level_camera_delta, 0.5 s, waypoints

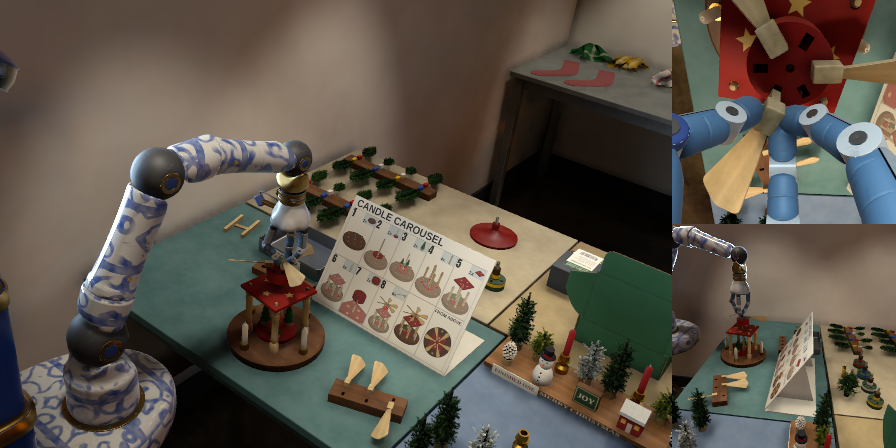R -29 941 1423, 0 100 0, 91 0 42, 7, tips 0 -23 146, 6 2 147, -5 2 147. Base. Camera 1937, 4 51 86, 100 -9 0

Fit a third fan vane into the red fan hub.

R502505500499501499499t500508497i487494492m513493492 B500500500
